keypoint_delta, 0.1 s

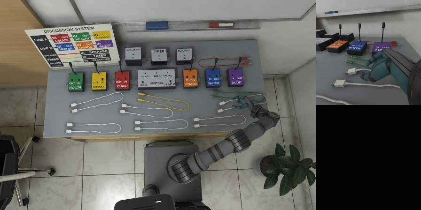R 453 1233 308, -74 67 5, 7 0 100, 15, tips 12 20 104, 13 59 105, 5 37 62. Base. Camera 1280, 2 97 23, 100 -2 0

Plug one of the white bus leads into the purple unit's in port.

R496502505502501488499501497t500500500i500499500m500500500 B500500500
